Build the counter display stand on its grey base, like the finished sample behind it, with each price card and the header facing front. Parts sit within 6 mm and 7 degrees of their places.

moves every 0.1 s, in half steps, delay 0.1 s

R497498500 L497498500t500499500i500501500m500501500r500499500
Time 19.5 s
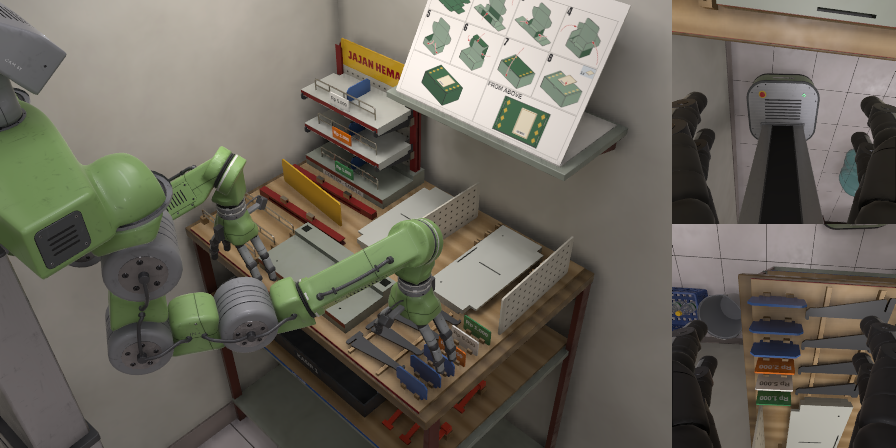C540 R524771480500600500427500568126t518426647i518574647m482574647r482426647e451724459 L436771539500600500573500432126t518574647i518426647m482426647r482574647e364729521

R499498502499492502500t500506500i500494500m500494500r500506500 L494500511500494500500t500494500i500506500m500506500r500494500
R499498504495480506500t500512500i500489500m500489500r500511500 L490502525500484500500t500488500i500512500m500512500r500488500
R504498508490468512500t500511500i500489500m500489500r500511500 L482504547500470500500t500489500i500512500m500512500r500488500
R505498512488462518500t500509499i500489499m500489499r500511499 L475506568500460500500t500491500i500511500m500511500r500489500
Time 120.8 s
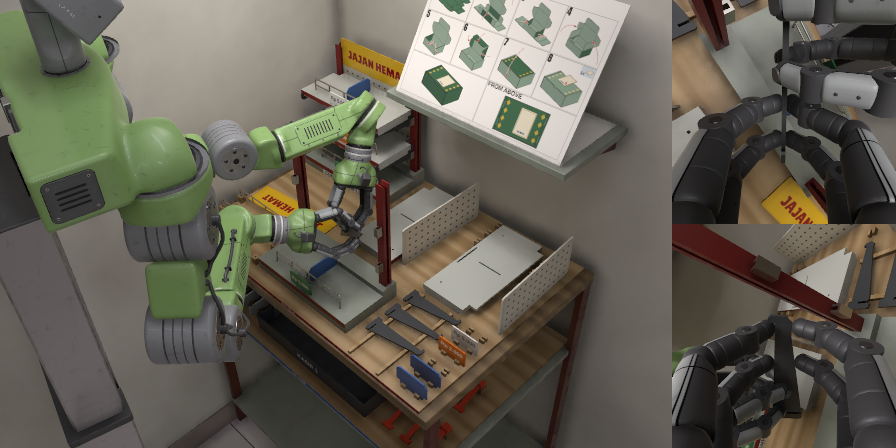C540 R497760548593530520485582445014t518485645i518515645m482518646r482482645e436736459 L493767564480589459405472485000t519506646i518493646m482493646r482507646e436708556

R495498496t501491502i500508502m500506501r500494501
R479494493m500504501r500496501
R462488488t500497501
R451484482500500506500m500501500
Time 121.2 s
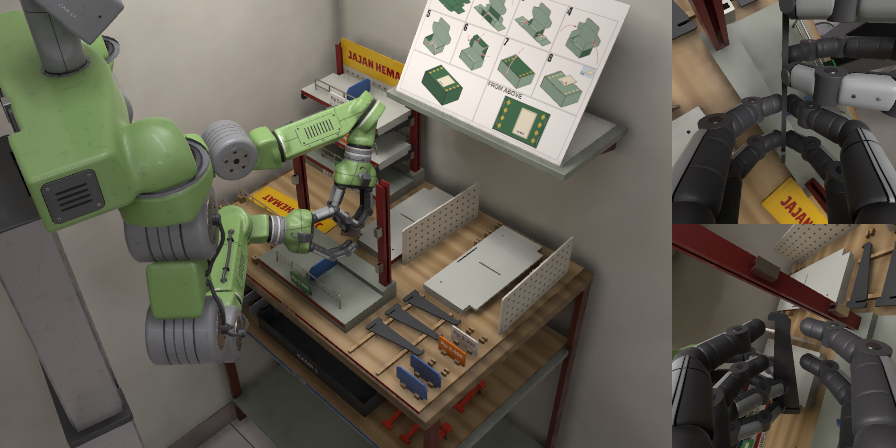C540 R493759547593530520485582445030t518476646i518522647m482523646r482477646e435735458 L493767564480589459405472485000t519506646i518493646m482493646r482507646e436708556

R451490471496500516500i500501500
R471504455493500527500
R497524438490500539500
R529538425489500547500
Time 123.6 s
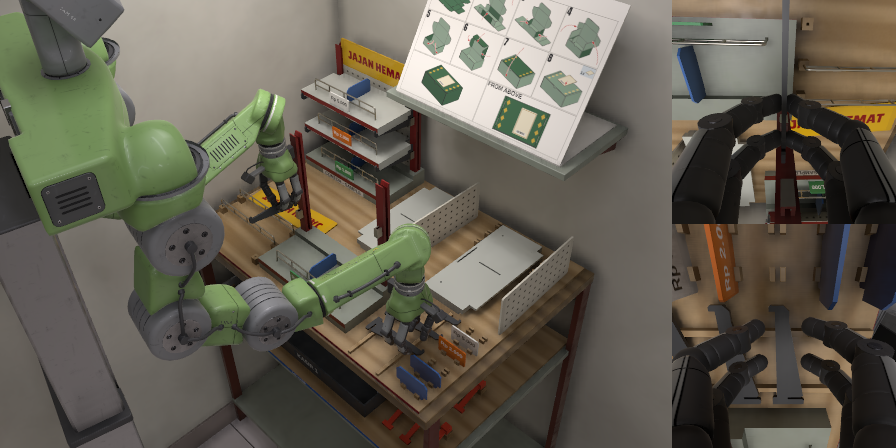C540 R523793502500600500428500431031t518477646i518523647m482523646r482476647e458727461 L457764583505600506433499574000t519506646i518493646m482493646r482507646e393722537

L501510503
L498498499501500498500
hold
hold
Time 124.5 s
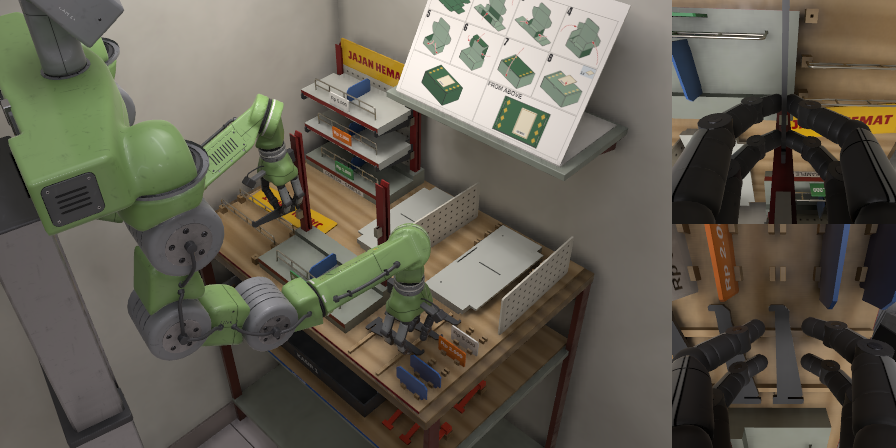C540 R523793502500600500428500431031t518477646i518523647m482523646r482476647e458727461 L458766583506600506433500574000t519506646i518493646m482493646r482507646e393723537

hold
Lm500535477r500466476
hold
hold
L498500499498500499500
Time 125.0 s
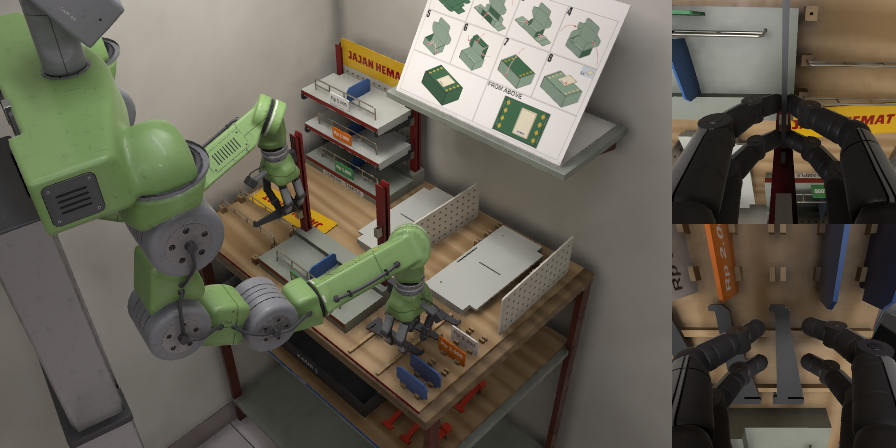C540 R523793502500600500428500431031t518477646i518523647m482523646r482476647e458727461 L458767584506600506433499575000t519506646i518493646m482493646r482507646e393723538

L498502499
L498506499
L498512499
L498526499
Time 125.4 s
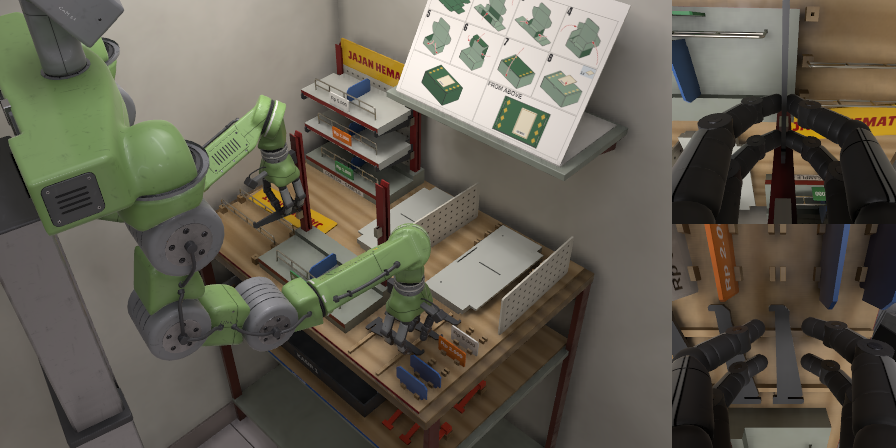C540 R523793502500600500428500431031t518477646i518523647m482523646r482476647e458727461 L458769584506600505433500575000t519506646i518493646m482493646r482507646e393724538

L498534499
L499526497
hold
hold
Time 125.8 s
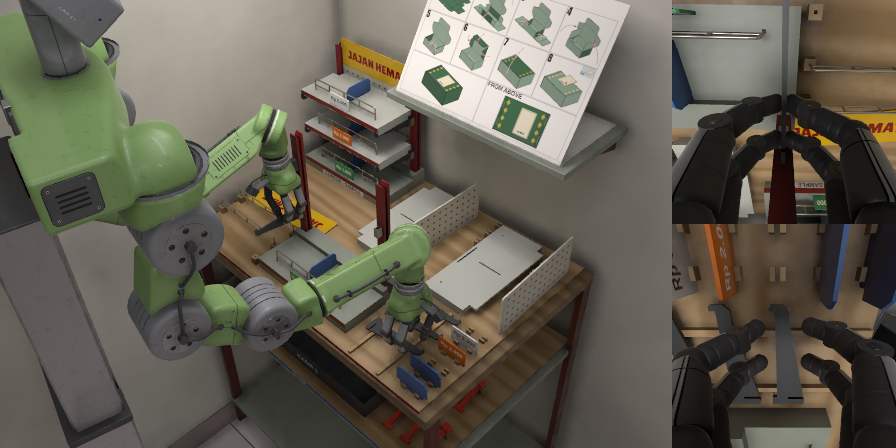C540 R523793502500600500428500431031t518477646i518523647m482523646r482476647e458727461 L458773584506600505433500575000t519506646i518493646m482493646r482507646e393726537

L498502499
R500502500 Lt500481490i500528484m500528484r500473483
R498512499 Lt500493497i500510496m500510496r500490496
R498522499 L498500499t500501500i500499500m500499500r500501500
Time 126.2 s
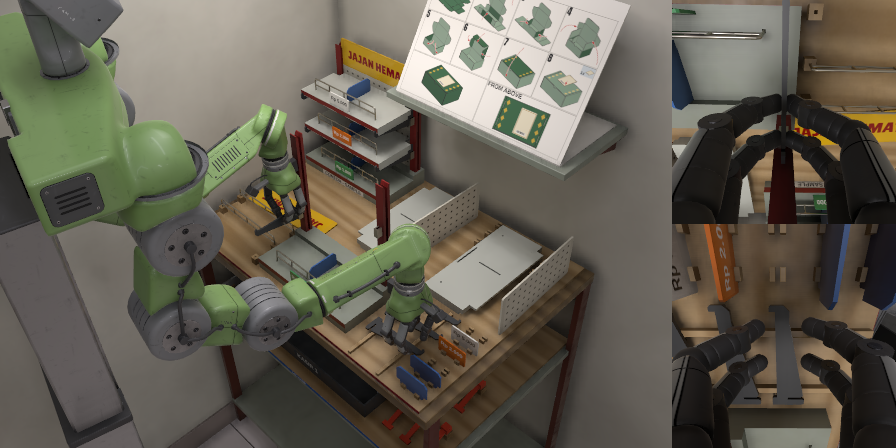C540 R523795502500600500428500431031t518477646i518523647m482523646r482476647e458727461 L458773584506600505433500575000t519507646i518492646m482493646r482508646e393726537

R497528501 Lt500501500i500499500
R499526502500498500500 Lt500502500i500499500m500499500r500501500
R500514500 Lt500502499i500498499m500498499r500501499
Lt500505500i500495500m500494500r500505500
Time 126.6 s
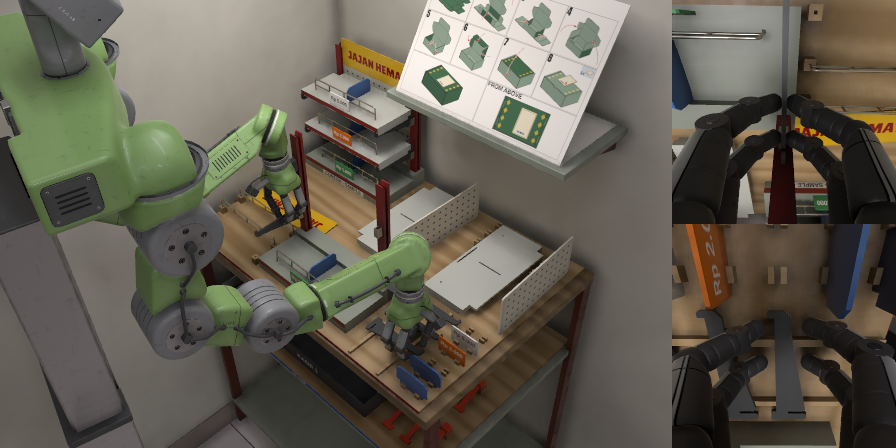C540 R523799502500600500429500430031t518477646i518523647m482523646r482476647e458729462 L459773584506600505433500575004t519510646i518490646m482490646r482510646e393726537

Lt500505500i500494500m500493500r500506500
R496498498 L497496497i500496500m500495500
L495478496i500498500m500498500
L495462491
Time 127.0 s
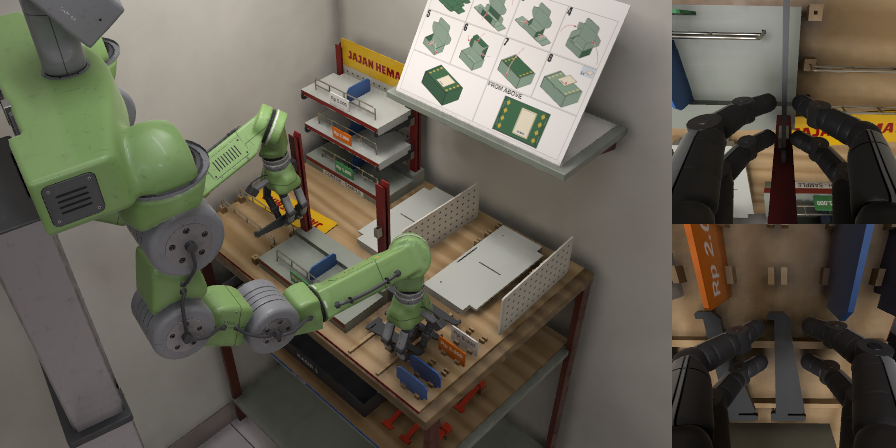C540 R523799502500600500429500430031t518477646i518523647m482523646r482476647e458729461 L458772584506600505433500575013t519514646i518485646m482485646r482515646e393726537

L499456482501498503500
L507464468504498506500
L526484443511496511500
L547502424515494517500
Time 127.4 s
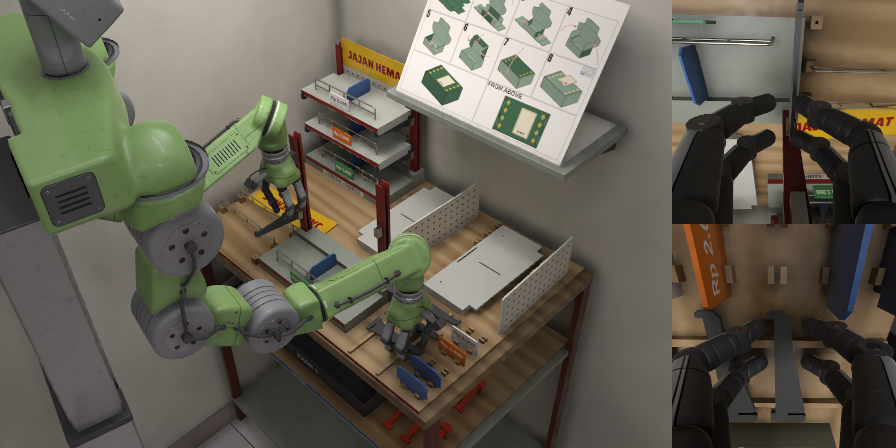C540 R523799502500600500429500430031t518477646i518523647m482523646r482476647e458729461 L460765577502600509432495573013t519515646i518485646m482485646r482515646e394723536

L559510429512502518500
L563508452508512518500
L568496493499524517500
L572484530494536515500
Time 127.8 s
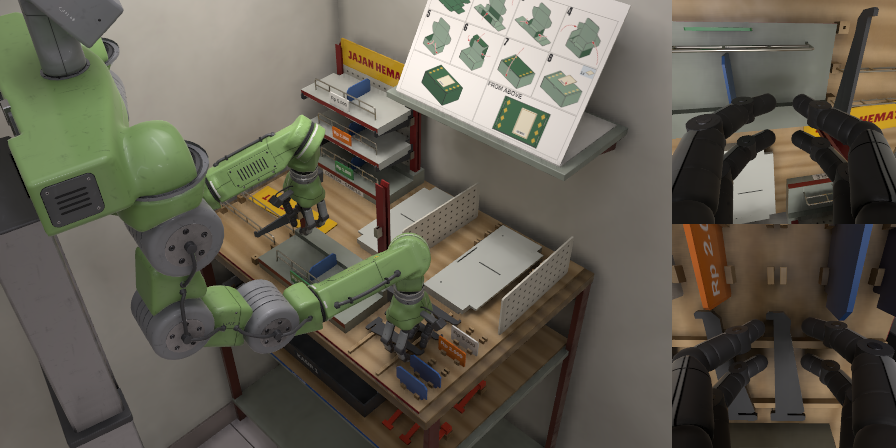C540 R523799502500600500429500430031t518477646i518523647m482523646r482476647e458729461 L473766568489598515440481577013t519515646i518485646m482485646r482515646e407719538

L576476557489546511500
L576476568485552509500
L569480568484554507500e582450549
L560484564484556502500
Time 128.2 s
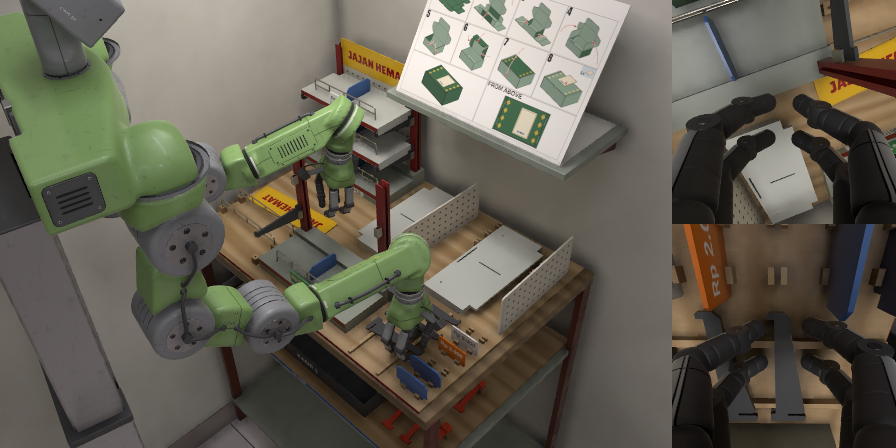C540 R523799502500600500429500430031t518477646i518523647m482523646r482476647e458728461 L489762580485598510471486595013t519515646i518485646m482485646r482515646e426710547

L546488560486556498500
L533492561485556494500
L516492565486552486500
L500492569489546478500
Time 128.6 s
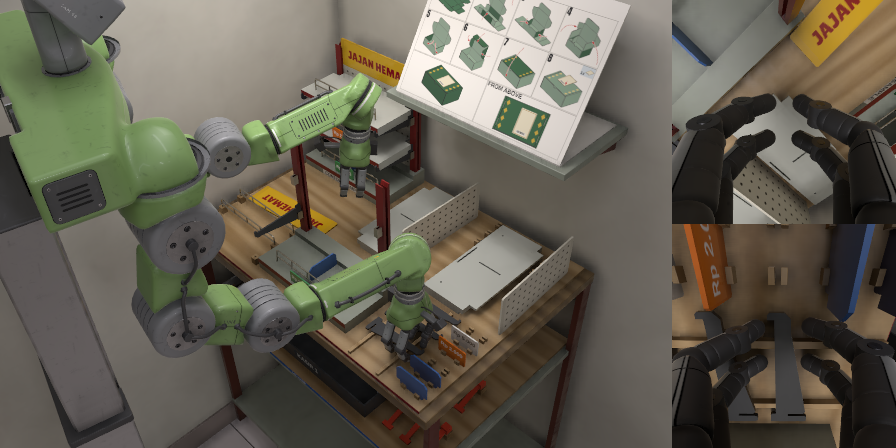C540 R523799502500600500429500430031t518477646i518523647m482523646r482476647e458728461 L497760594493600503513497599013t519515646i518485646m482485646r482515646e433704556

L486494559494534478500
L481494542498520480500
L487496521499510487500
hold
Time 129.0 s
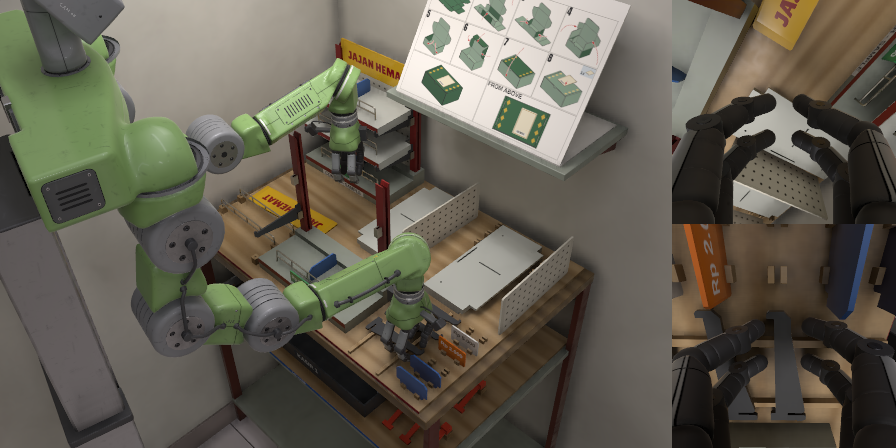C540 R523799503500600500429500430031t518477646i518523647m482523646r482476647e458728461 L495759602505600501526497596013t519515646i518485646m482485646r482515646e428706559

hold
L499500497
Rt501502500i500497500m500498500r500503500
Rt501508500i500492500m500492500r500508500
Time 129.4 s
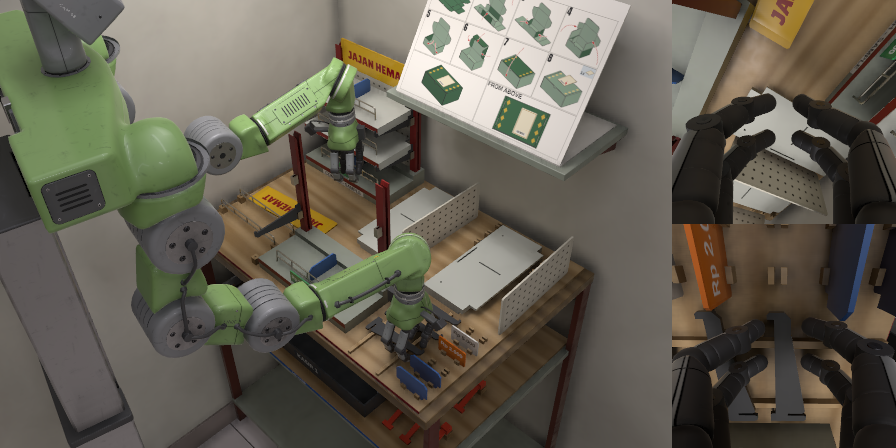C540 R523799502500600500429500430030t518477646i518523647m482523646r482477647e458728461 L495759602505600502526497596013t519515646i518485646m482485646r482515646e428707559

Rt500511500i500488500m500489500r500512500
Rt500502499i500496499m500496499r500504499
Rt500510496i500484494m500485494r500516494
Rt500518491i500474485m500472485r500528485
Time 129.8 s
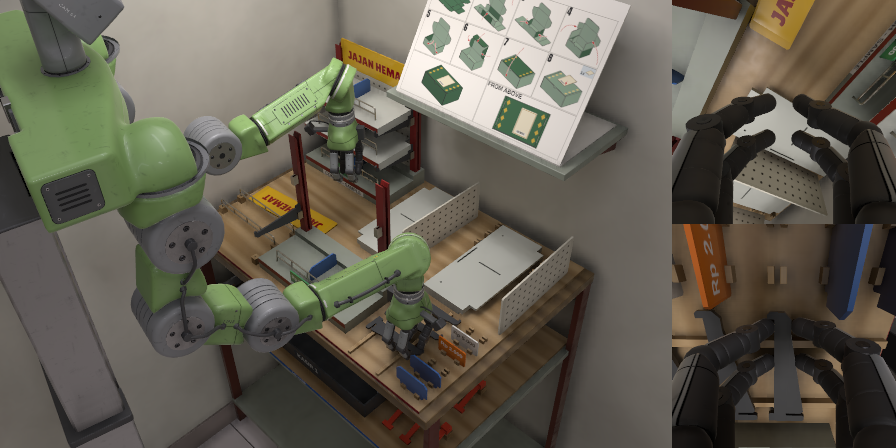C540 R523799502500600500429500430012t518485645i518513645m482517646r482484646e458728461 L495759602505600502526497596013t519515646i518485646m482485646r482515646e428707559

Rt500524488i500467480m500464479r500536479
R498488499i500469481
R498478499i500470482
R498480499m500466481
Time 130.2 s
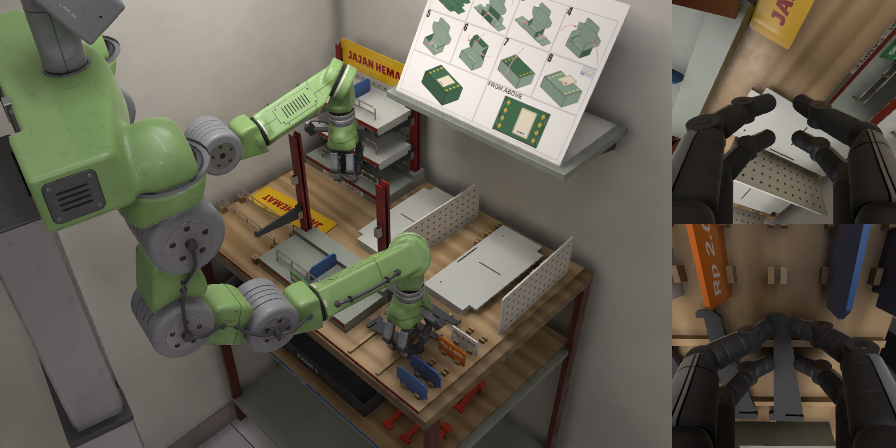C540 R523797502500600500429500430008t519487645i518511644m482515645r482485646e458728461 L495759602505600502526497596013t519515646i518485646m482485646r482515646e428707559

hold
hold
hold
R498476499501504492500 L517490485501484503500
R496456500503510482500 L536482470504470506500
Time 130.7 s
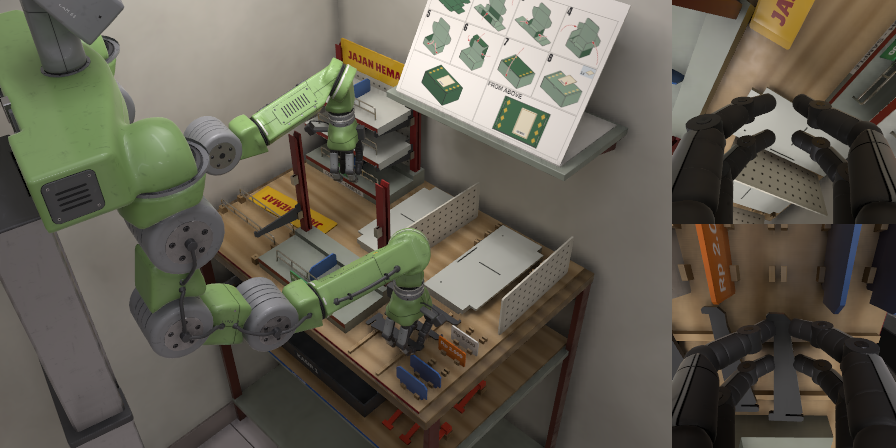C540 R523795503502600500428501431008t519487645i518511644m482515645r482485646e457727461 L496759601504600502522497597013t519515646i518485646m482485646r482515646e429706559

R490452502505518467500 L555470451508462508500
R488462504507524457500 L561466441511464505500
R485464505511526453500 L559466442517470496500
R486462507516528450500 L554470453521476491500
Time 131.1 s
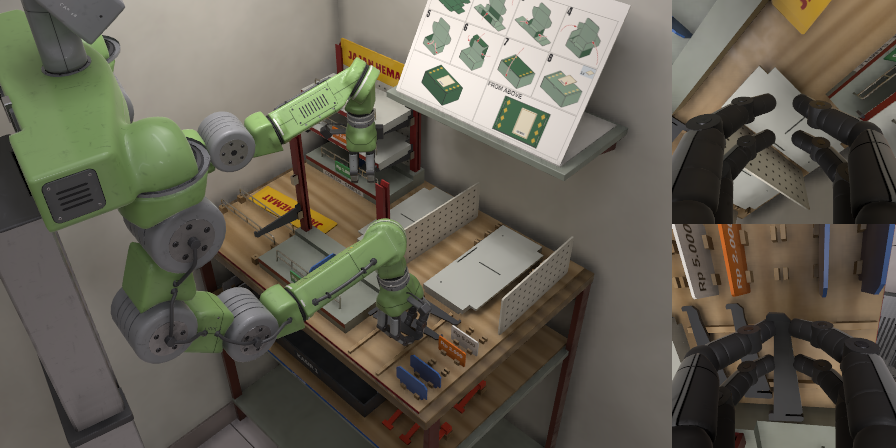C540 R522787503525597502422521441008t519487645i518511644m482515645r482485646e443730453 L507754592499600508500492600013t519515646i518485646m482485646r482515646e438703555

R484464507516528450500 L567470463521470491500
R484468507515526452500 L585466466517460490500
R489474506516524455500 L590470459514454493500
R489474506516524455500 L583474450511450494500
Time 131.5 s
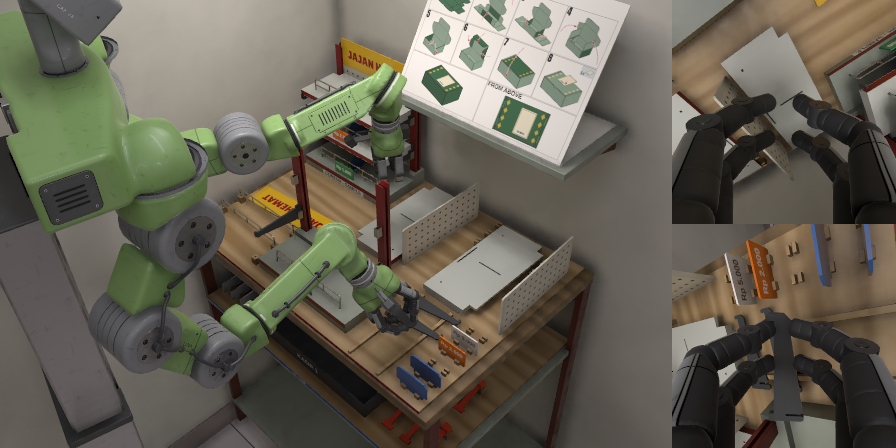C540 R520779505558582504426554460008t519487645i518511644m482515645r482485646e433733444 L522747585501597522476479595013t519515646i518485646m482485646r482515646e450697549

R488472504516524455500 L566480434509446495500
R485470505517524453500 L545486421507442494500
R482462506520524452500 L522492405506442496500
R479456509521524450500 L503498393503442497500
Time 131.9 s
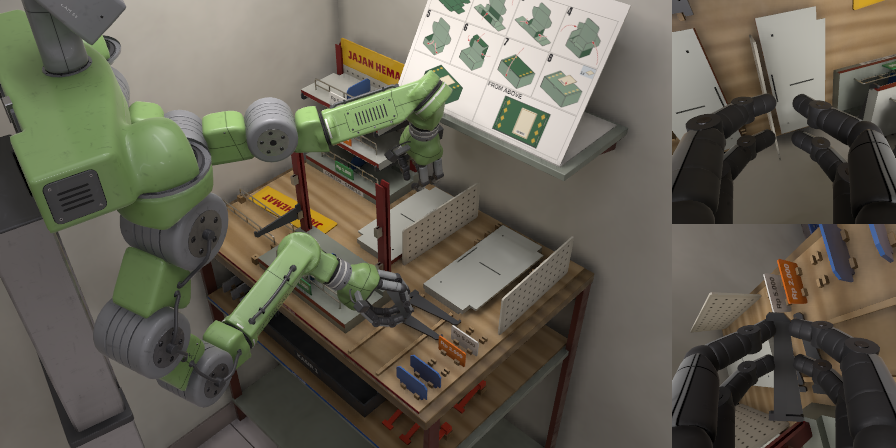C540 R519772506584555500446582482008t519487645i518511644m482515645r482485646e431736437 L536744568492596528437474573013t519515646i518485646m482485646r482515646e463687541

R481456509518520456500 L486508388502442501500e521472450
R485464509515512465500 L476514386499442502500
R493478506508506480500 L469520387498444506500
L463524391497446507500
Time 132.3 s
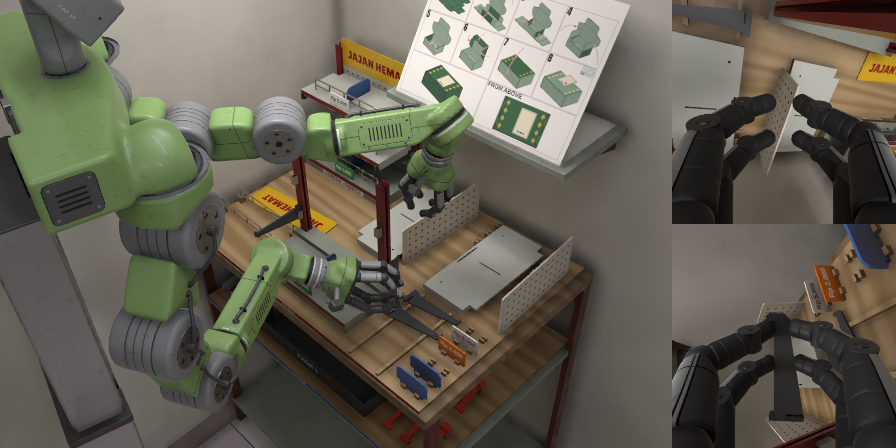C540 R516764507594534496466594495008t519487645i518511644m482515645r482485646e432738437 L532746547482595524415473546013t519515646i518485646m482485646r482515646e467683531

L456528397496446509500
Ri500471483 L452534407496450509500
L458538435497460507500
R496498500 L465540464500472506500
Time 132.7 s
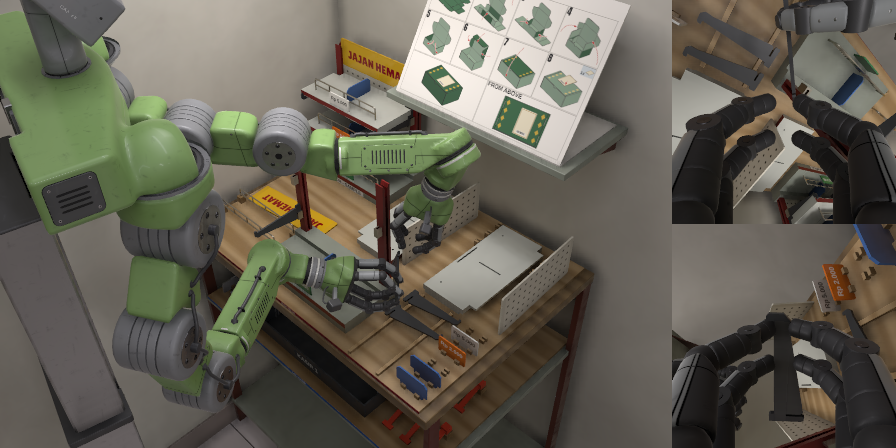C540 R516764507594533495467594496008t519487645i518511644m482515645r482485646e433738438 L523754525468594513406467510013t519515646i518485646m482485646r482515646e466687525

L479524487499486502500
hold
hold
L496498500500500500500
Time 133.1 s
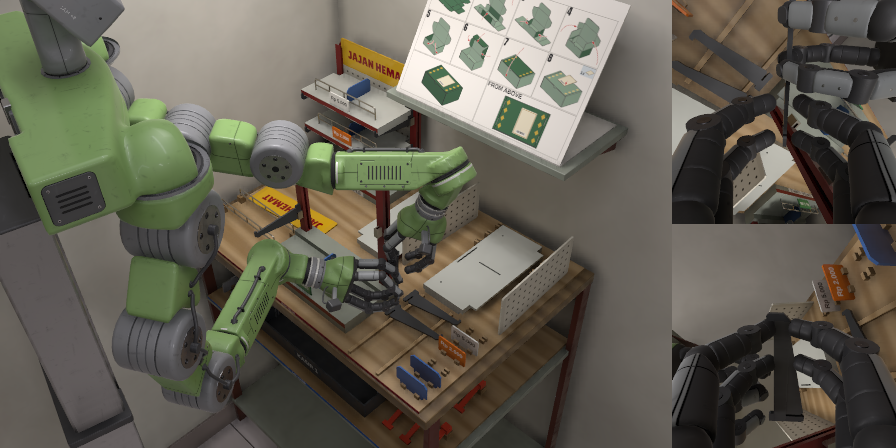C540 R516764507594533495467594496008t519487645i518511644m482515645r482485646e433738438 L521757523466594510406466504013t519515646i518485646m482485646r482515646e466690524

hold
hold
hold
hold
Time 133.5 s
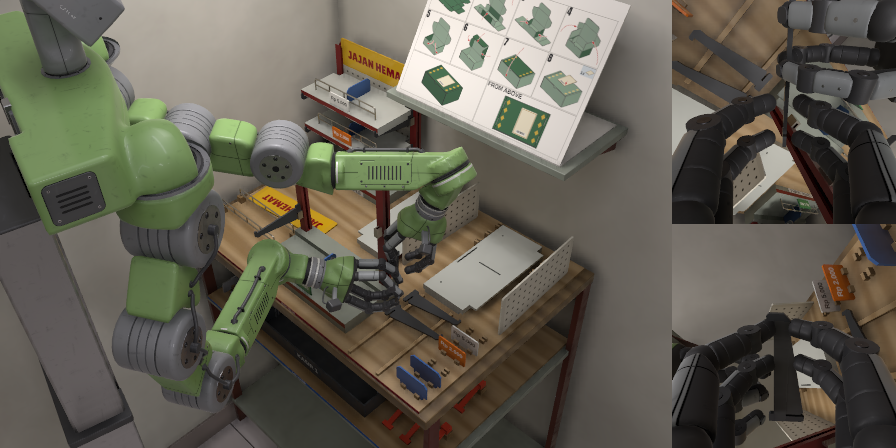C540 R516764507594533495467594496008t519487645i518511644m482515645r482485646e432738438 L521757523466594511406466504013t519515646i518485646m482485646r482515646e466690524

R497498503 L494498504
R494498504 L491498505
hold
hold
hold
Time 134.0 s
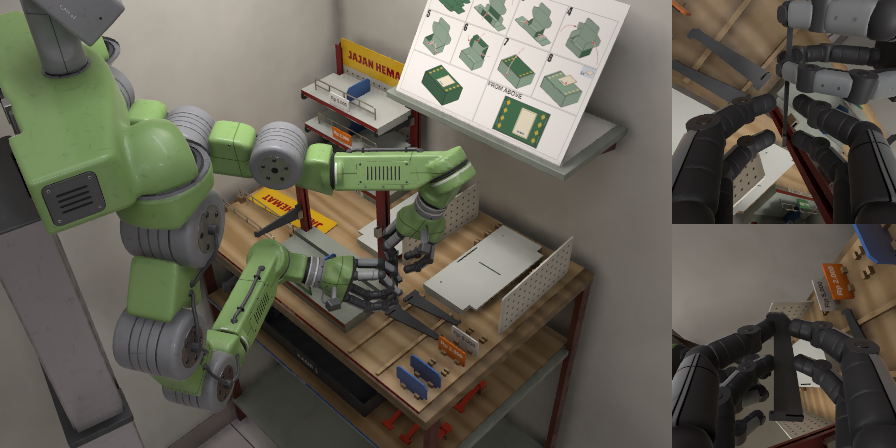C540 R516764508594533495467594496008t519487645i518511644m482515645r482485646e433738438 L521757524466594510406466504013t519515646i518485646m482485646r482515646e465691524

hold
L492508503
R497498501 L487518505498502499500
L482524506
L485522505
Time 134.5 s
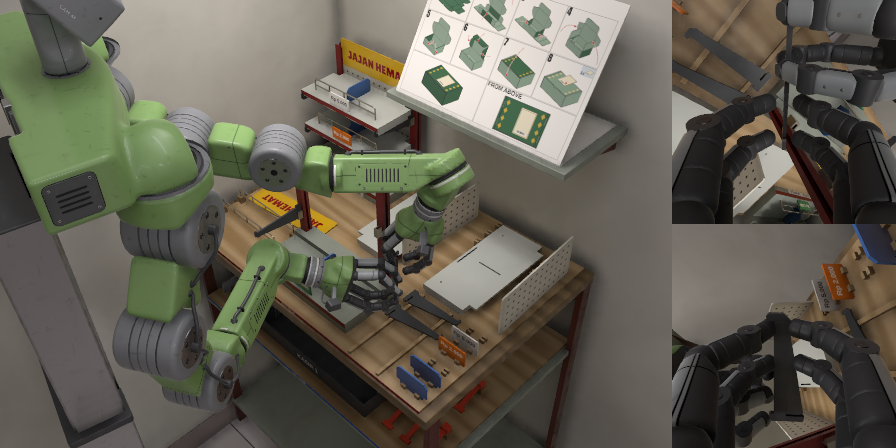C540 R516764508594533495467594496008t519487645i518511644m482515645r482485646e433738438 L519761524466594510406466506013t519515646i518485646m482485646r482515646e463695525

L490512502
L493504501
L496498500
hold
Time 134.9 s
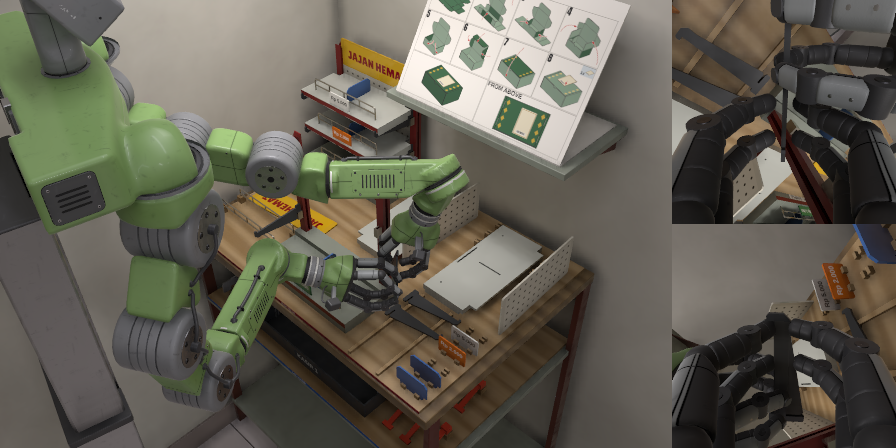C540 R516764508594533495467594496008t519487645i518511644m482515645r482485646e433738438 L518763524466594510406466506013t519515646i518485646m482485646r482515646e462697525

Lt500497500i500502500m500502500r500498500
Lt500495500i500504500m500504500r500496500
Lm500504500
Lt500495500i500504500m500504500r500496500
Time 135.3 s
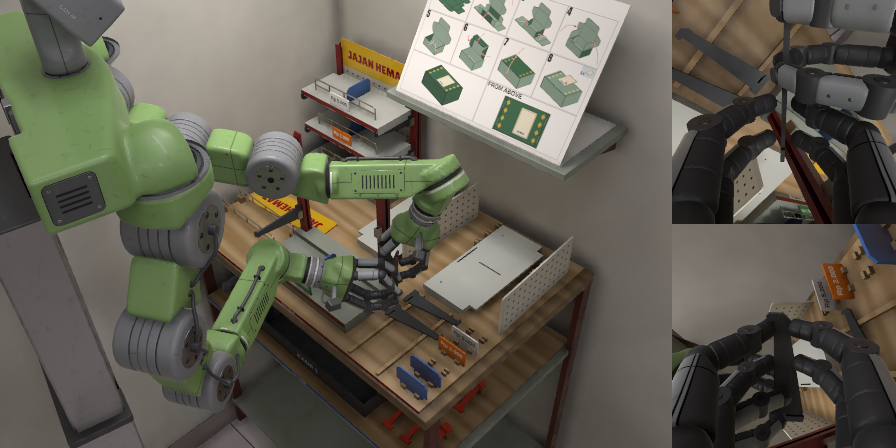C540 R516764508594533495467594496008t519487645i518511644m482515645r482485646e433738438 L518763524466594510406466506008t519511646i518487646m482487646r482513646e463696525

Rt500522488i500471484r500535479 Lt500495500i500504500m500504500r500496500
Lt500495500i500504500m500504500r500496500
Lt500501500i500505500m500505500r500496500
Li500499500m500499500r500496500
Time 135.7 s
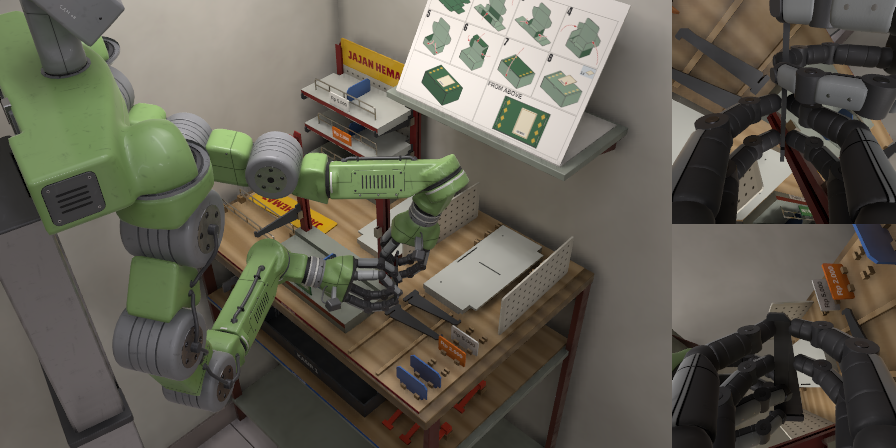C540 R516764508594533495467594496008t519487645i518511644m482515645r482485645e433738438 L518763524466594510406466506002t519509647i518491647m482491647r482509647e463696525

Lt500497499i500502499m500502499r500499500
Lt500487495i500516493m500515493r500486493
Lt500478488i500529483m500529483r500473483
Lt500473483i500537475m500537475r500465475
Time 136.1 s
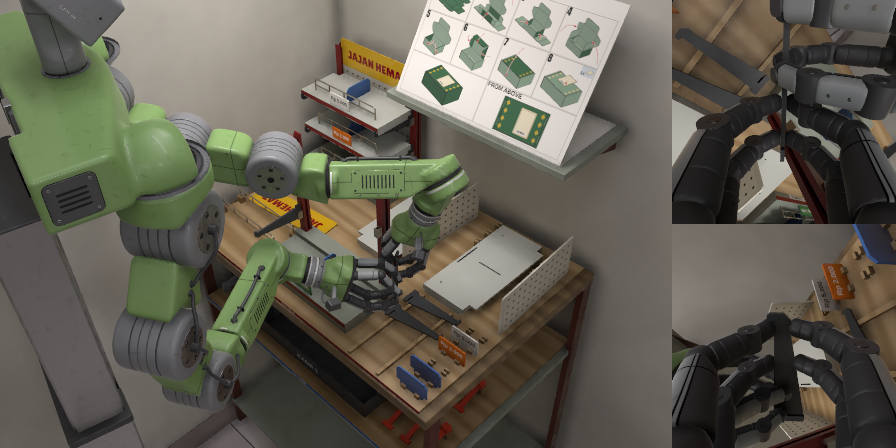C540 R516764508594533495467594496008t519488644i518511645m482515645r482485645e433738438 L518763524466594510406466506000t519506646i518493646m482493646r482506645e463696525

Lm500535476r500466476
Li500535476r500467478
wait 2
Rt500511495i500484493m500481492r500519492 L496498500500500500500
R496498500t500501500i500499500m500499500r500501500
Rt500499500i500501500m500501500r500499500
Rt500499500i500501500m500501500r500499500
Rt500498499i500501499m500501499r500499499
Rt500498500i500502500m500502500r500498500
Rt500494500i500508500m500505500r500494500
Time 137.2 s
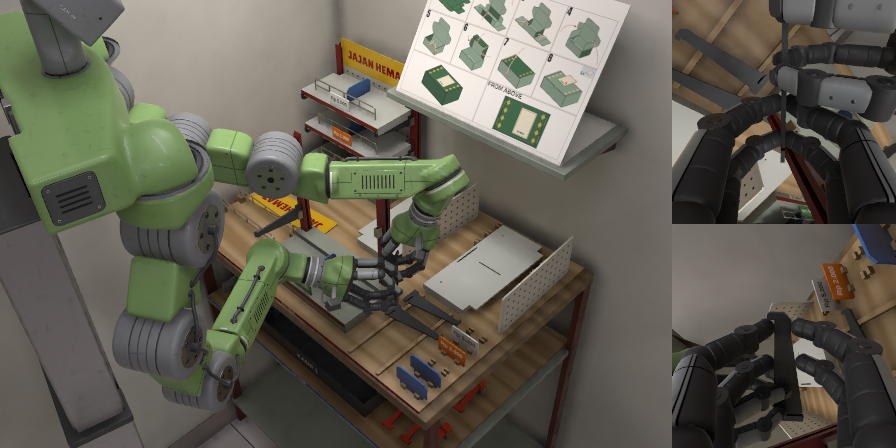C540 R516764508594533495467594496015t519484645i518515645m482519646r482482646e433738438 L518763524466594510406466506000t519506646i518493646m482493646r482506645e463696525

R493496501t500494501i500509501m500505500
R478492502t500495501i500507501m500504500
R459486500t500497501m500502501
R449482492500502500500t500498501
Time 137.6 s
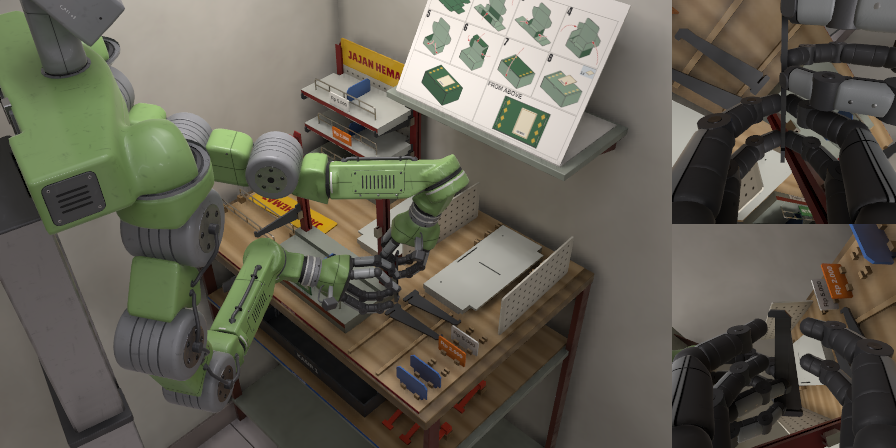C540 R512763508594533495467594496028t519478646i518522646m482523646r482477646e433737436 L518763524466594510406466506000t519506646i518493646m482493646r482506645e463696525

R452480476497502501500
R466482441493500497500
R480486407486496492500
R493494391486502492500
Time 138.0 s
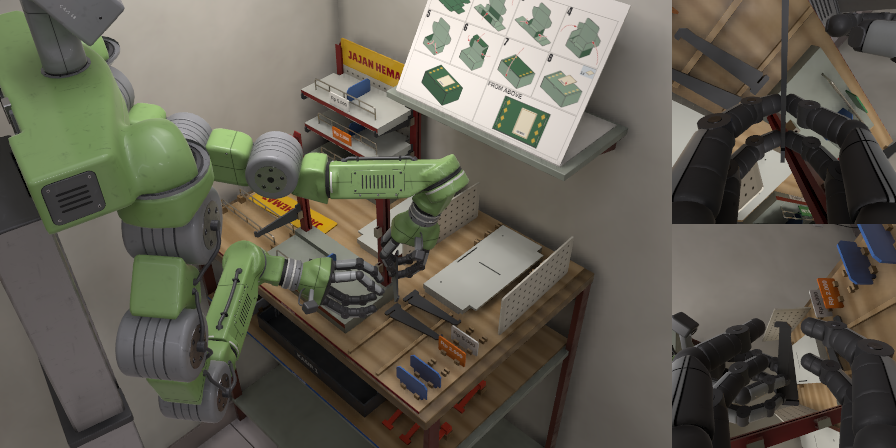C540 R505759494595530494469595489030t519477646i518522646m482523647r482477646e432734424 L518763524466594510406466506000t519506646i518493646m482493646r482506645e463696525

R504500396493512495500
R512510423502524501500
R515516452510536508500
R518520482518544514500
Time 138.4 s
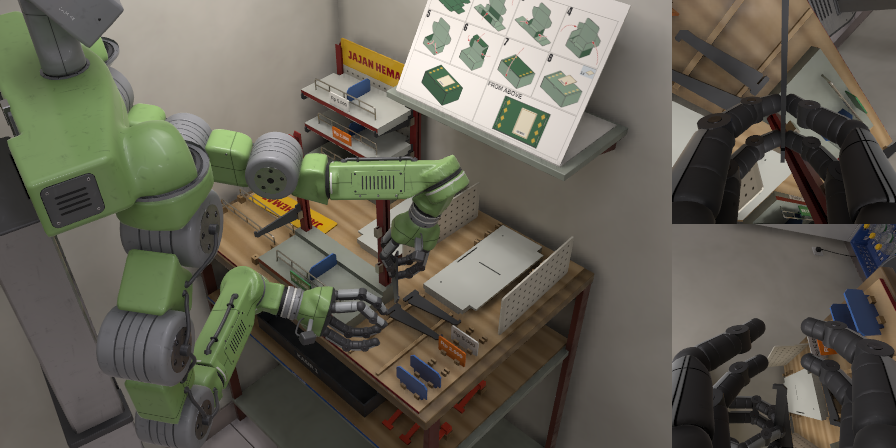C540 R508762478592534478465594499030t519477646i518523646m482523647r482477646e427732418 L518763524466594510406466506000t519506646i518493646m482493646r482506645e463696525

R523520497525548519500
R531518498529548523500
R536514491532546526500
R542512483535542525500
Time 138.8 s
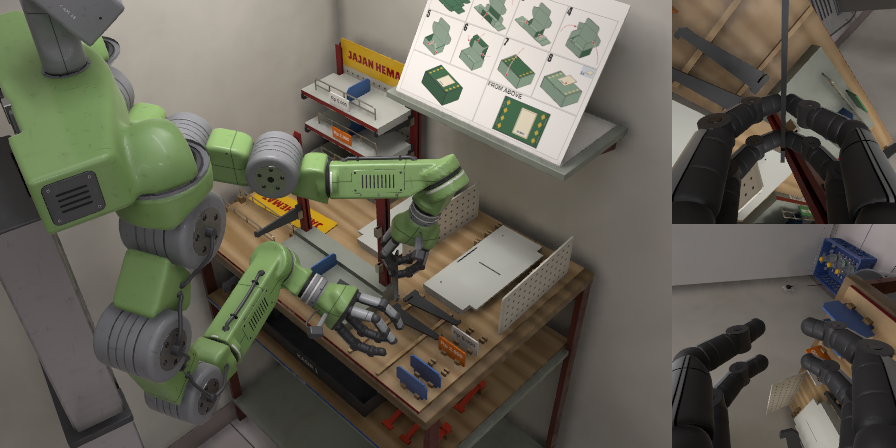C540 R515766477573554459455584532030t519477646i518523646m482523647r482477646e429735434 L518763525466594510406466506000t519506646i518493646m482493646r482506645e463696525

R548510479535540525500
R554510475537538526500
R558506474539538525500
R566506477541536526500 Lt500474484i500536475m500534477r500468479
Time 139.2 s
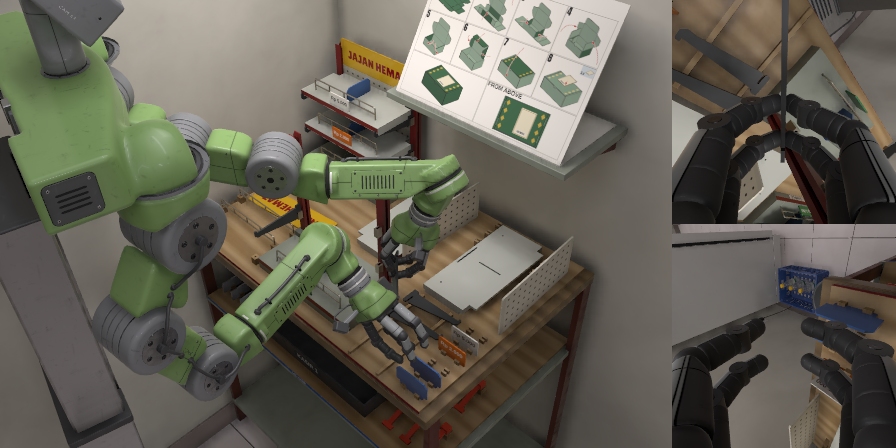C540 R524769472553575459455565561030t519477646i518523646m482523647r482477646e435736446 L518763524466594510406466506000t519506646i518493646m482493646r482506645e463696525

R571506484541534526500
R579508498542532528500
R583508513542530530500 L496498500500502500500
R585508529540524534500 L489496500497512497500
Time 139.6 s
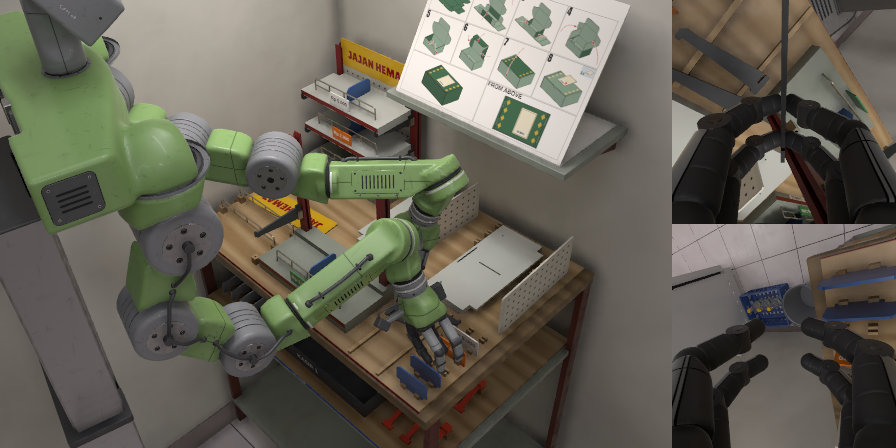C540 R540772472527593475462534586030t519477646i518523646m482523647r482477646e455733456 L518763524466594510406466506000t519506646i518493646m482493646r482506645e462696525

R582508538537520535500 L480496496494522493500
R564506539532516533500 L471498497494530489500
R543502533525512523500 L468498500493536484500
R518500520514506512500 L462498504494542482500
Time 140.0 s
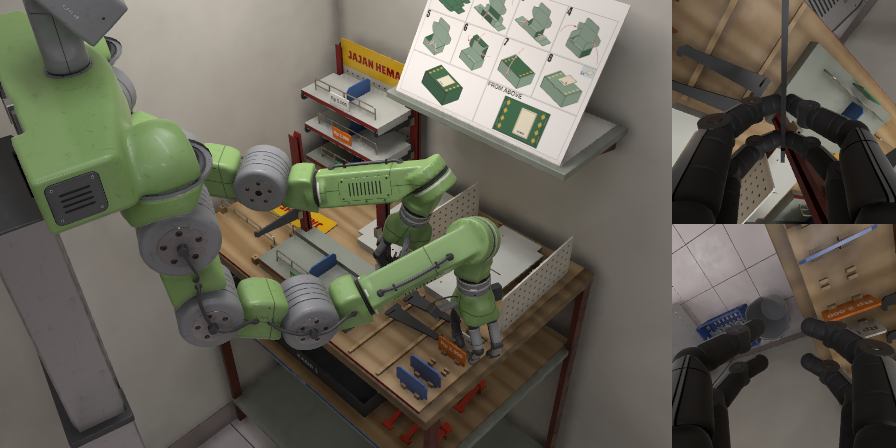C540 R555774480501600497470504595030t519477646i518523646m482523647r482477646e479724460 L514763524479597512408476530000t519506646i518493646m482493646r482506645e452706525

R501498509 L458496508493546480500
Re504502502 L454494518494548478500e417544513
L451492525491548479500
L452496532490544483500
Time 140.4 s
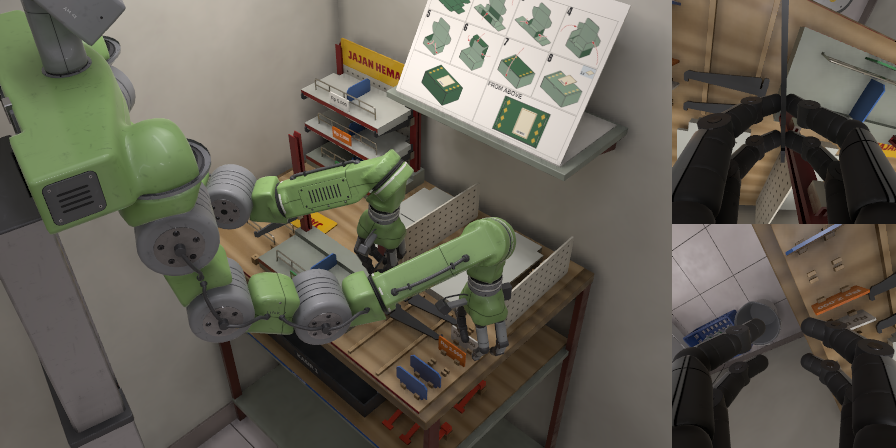C540 R555774480500600498470502595030t519477646i518523646m482523647r482477646e481723460 L506761527499599510421493561000t519506646i518493646m482493646r482506645e434716527

L461504538491538485500
L480516533493526491500
L495526524495516496500
L501520513
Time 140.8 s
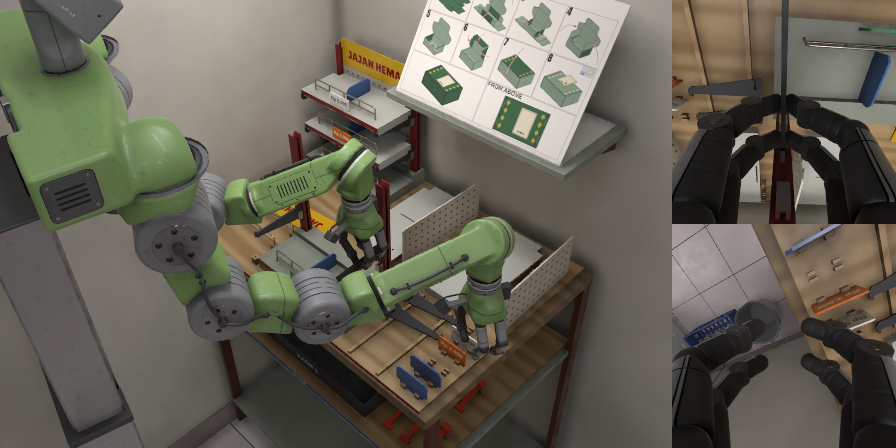C540 R555774480500600498470502595030t519477646i518523646m482523647r482477646e481723460 L502765533506600505433500574000t519506646i518493646m482493646r482506645e424722531

L498508504
hold
hold
hold
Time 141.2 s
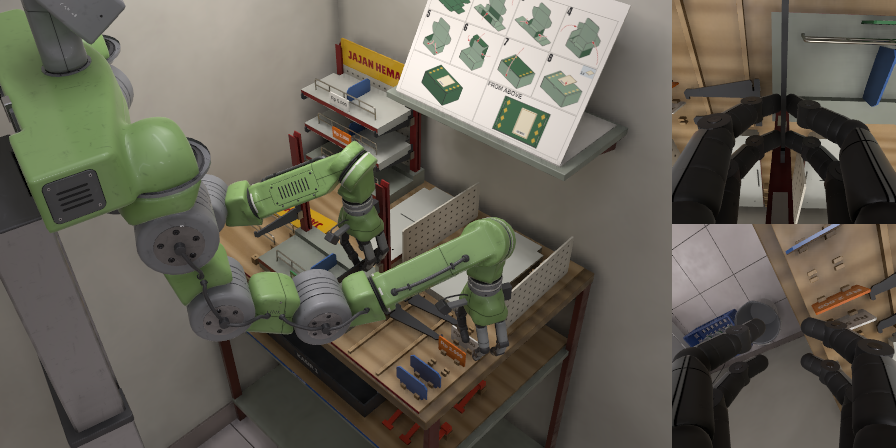C540 R555774480500600498469502595030t519477646i518523646m482523647r482477646e481723460 L503766533506600505432500574000t519506646i518493646m482493646r482506645e424723532

Lt500474483r500469480
L499500502
L503502503500502500500
L503502503
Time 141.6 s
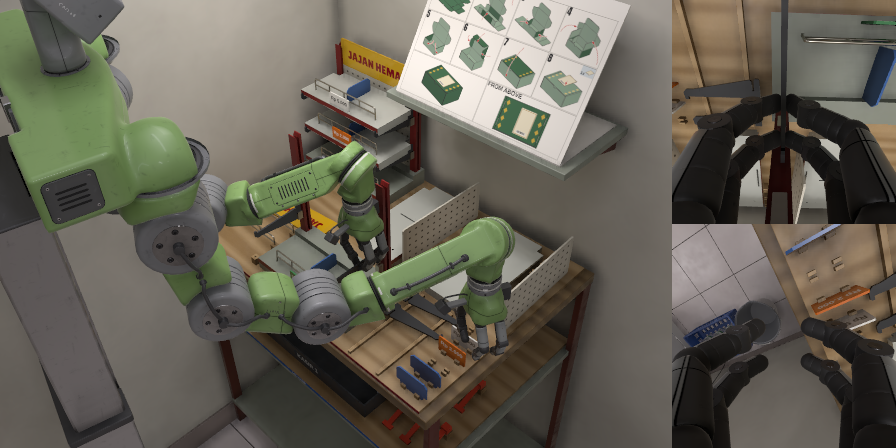C540 R555774480500600498469502595030t519477646i518523646m482523647r482477646e481723460 L503766534506600505433500574000t519506646i518492646m482493646r482506645e424723532

L501500503498502499500
hold
hold
hold
